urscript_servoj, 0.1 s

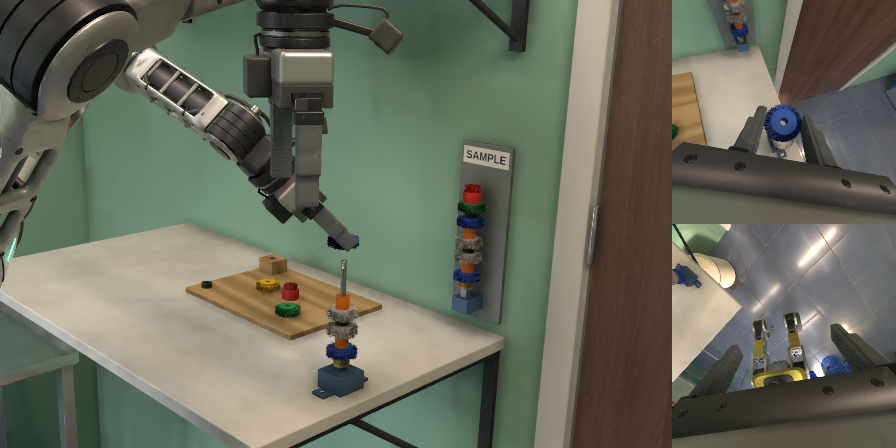R joints 152 25 -120 85 -37 99 -131, 382 -129 1226, 0 0 -100, 0 -100 0, 110. L joints -37 136 42 118 72 -50 -102, 522 209 1065, 71 0 -71, 0 -100 -1, 43. Torso joints 378. Base. Camera 225 -895 1402, 24 93 -27, 97 -25 3
servoj([2.6606, 0.4341, -2.1009, 1.4787, -0.6377, 1.7330, -2.2921]) # right
rq_move(0) # right
servoj([-0.6456, 2.3793, 0.7334, 2.0637, 1.2653, -0.8799, -1.7778]) # left
rq_move(156) # left
set_torso([0.378])
set_base([0.000, 0.000, 0.0000])

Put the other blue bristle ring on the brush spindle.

servoj([2.6603, 0.4351, -2.1011, 1.4815, -0.6378, 1.7309, -2.2910]) # right
servoj([-0.6967, 2.3877, 0.7945, 2.0723, 1.2399, -0.9111, -1.7436]) # left
rq_move(179) # left
